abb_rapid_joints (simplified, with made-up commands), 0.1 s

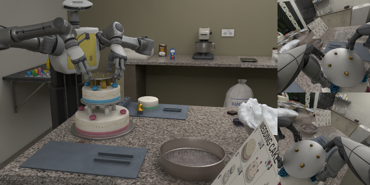R joints 74 79 -56 106 -109 74 -103, 638 -293 262, 10 25 -96, 90 -43 -2, 88, tips 10 -1 134, 26 104 135, 7 101 135, -11 44 66. L joints 84 18 -58 90 53 -81 81, 677 -179 261, -7 -28 -96, -98 17 2, 85, tips 10 1 135, 26 -102 136, 7 -100 136, -11 -46 61. Torso joints 731. Base. Camera 1792 -1016 547, -72 65 -26, 67 74 -1
T_ROB_R: MoveAbsJ [73.6,79.4,-55.6,105.8,-108.9,74.2,-102.9], v10, fine, tool0;
T_ROB_R: g_MoveTo 87.7;
T_ROB_R: Set_thumb [10.1,-1.2,133.6];
T_ROB_R: Set_index [26.0,104.1,135.3];
T_ROB_R: Set_middle [6.9,101.3,135.4];
T_ROB_R: Set_ring [-10.6,44.2,66.5];
T_ROB_L: MoveAbsJ [83.8,18.0,-58.5,90.2,52.7,-80.8,80.6], v10, fine, tool0;
T_ROB_L: g_MoveTo 85.3;
T_ROB_L: Set_thumb [10.1,0.6,134.7];
T_ROB_L: Set_index [25.5,-102.1,136.1];
T_ROB_L: Set_middle [6.9,-99.8,135.6];
T_ROB_L: Set_ring [-10.8,-46.1,61.5];
Set_torso [730.9];
Set_base [0.0,0.0,0.0];

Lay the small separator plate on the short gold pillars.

T_ROB_R: MoveAbsJ [73.1,80.4,-55.4,105.9,-108.4,73.6,-103.6], v40, fine, tool0;
T_ROB_R: g_MoveTo 86.6;
T_ROB_R: Set_thumb [9.6,-1.2,133.5];
T_ROB_R: Set_index [25.7,102.9,135.6];
T_ROB_R: Set_middle [6.8,101.6,135.4];
T_ROB_R: Set_ring [-10.6,43.4,69.5];
T_ROB_L: MoveAbsJ [83.4,18.8,-58.2,90.7,52.8,-80.7,80.2], v40, fine, tool0;
T_ROB_L: g_MoveTo 83.8;
T_ROB_L: Set_thumb [9.6,-2.7,134.5];
T_ROB_L: Set_index [25.4,-101.1,136.3];
T_ROB_L: Set_middle [6.8,-100.2,135.6];
T_ROB_L: Set_ring [-10.8,-45.2,64.5];
